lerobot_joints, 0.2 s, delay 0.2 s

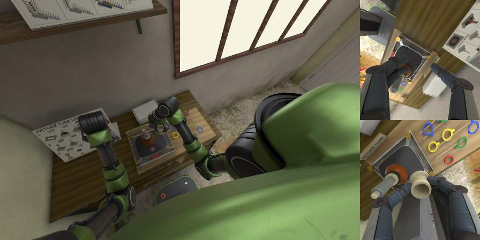R joints -16 4 128 27 -100 148, 446 -68 1086, 0 -1 -100, -49 -87 0, 26, tips 0 -22 144, 12 22 147, -12 21 147. L joints -10 10 128 -23 -103 -156, 499 190 1124, 0 0 -100, 90 43 0, 46, tips 0 31 145, 12 -31 147, -12 -31 146. Torso joints 739. Base. Camera 95 -30 1730, 47 -23 -85, -43 -90 0
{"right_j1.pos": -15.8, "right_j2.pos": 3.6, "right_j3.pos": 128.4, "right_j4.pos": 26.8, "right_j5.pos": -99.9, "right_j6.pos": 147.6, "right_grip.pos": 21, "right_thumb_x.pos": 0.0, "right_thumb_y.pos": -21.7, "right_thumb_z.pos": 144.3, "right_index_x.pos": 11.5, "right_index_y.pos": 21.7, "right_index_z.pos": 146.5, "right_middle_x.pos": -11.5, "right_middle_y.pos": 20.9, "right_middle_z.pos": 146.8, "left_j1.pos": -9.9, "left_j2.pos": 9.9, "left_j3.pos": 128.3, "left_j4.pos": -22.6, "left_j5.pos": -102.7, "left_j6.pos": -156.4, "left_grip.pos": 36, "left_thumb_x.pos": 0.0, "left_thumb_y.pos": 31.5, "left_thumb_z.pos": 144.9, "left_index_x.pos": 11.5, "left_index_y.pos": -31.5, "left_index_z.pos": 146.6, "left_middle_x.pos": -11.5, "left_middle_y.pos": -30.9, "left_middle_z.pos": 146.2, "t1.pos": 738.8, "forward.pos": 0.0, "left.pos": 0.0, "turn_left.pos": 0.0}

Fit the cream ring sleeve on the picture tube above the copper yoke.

{"right_j1.pos": -23.6, "right_j2.pos": 12.2, "right_j3.pos": 124.5, "right_j4.pos": 28.1, "right_j5.pos": -104.3, "right_j6.pos": 149.4, "right_grip.pos": 9, "right_thumb_x.pos": 0.0, "right_thumb_y.pos": 2.3, "right_thumb_z.pos": 134.2, "right_index_x.pos": 11.5, "right_index_y.pos": -0.2, "right_index_z.pos": 138.5, "right_middle_x.pos": -11.5, "right_middle_y.pos": -1.1, "right_middle_z.pos": 137.8, "left_j1.pos": -10.0, "left_j2.pos": 9.8, "left_j3.pos": 128.4, "left_j4.pos": -22.6, "left_j5.pos": -102.8, "left_j6.pos": -156.4, "left_grip.pos": 36, "left_thumb_x.pos": 0.0, "left_thumb_y.pos": 31.5, "left_thumb_z.pos": 144.8, "left_index_x.pos": 11.5, "left_index_y.pos": -31.4, "left_index_z.pos": 146.7, "left_middle_x.pos": -11.5, "left_middle_y.pos": -31.5, "left_middle_z.pos": 146.1, "t1.pos": 738.7, "forward.pos": 0.0, "left.pos": 0.0, "turn_left.pos": 0.0}
